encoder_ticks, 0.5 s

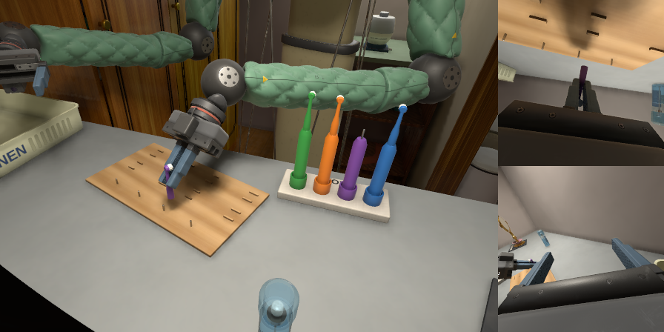R joints 13 3 6 90 78 -66 107, 838 -162 217, 55 83 -13, 83 -55 0, 110. L joints 7 21 -38 105 -14 -60 48, 721 101 81, 77 0 -64, 0 100 0, 9. Torso joints 945. Camera 1000 456 419, -68 -45 -58, -57 82 3
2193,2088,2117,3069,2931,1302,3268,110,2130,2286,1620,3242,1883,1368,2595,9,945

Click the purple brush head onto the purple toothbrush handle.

2193,2088,2117,3067,2931,1303,3268,110,2019,2310,1653,3413,1803,1245,2647,0,945
